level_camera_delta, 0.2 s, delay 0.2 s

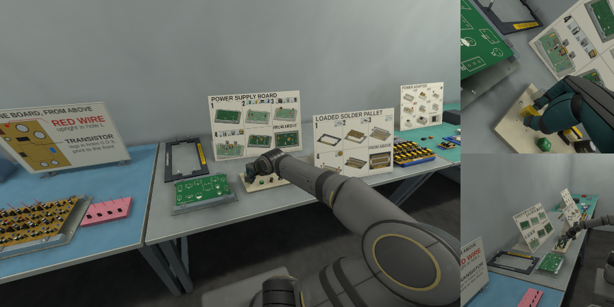R 85 486 469, 0 100 2, -31 -2 95, 0, tips 13 30 105, 13 49 105, 5 37 57. Base. Camera 528, 0 59 80, 100 0 0

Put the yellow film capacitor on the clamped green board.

R400478525530446502499t501508498i501493498m500500497 B500500500
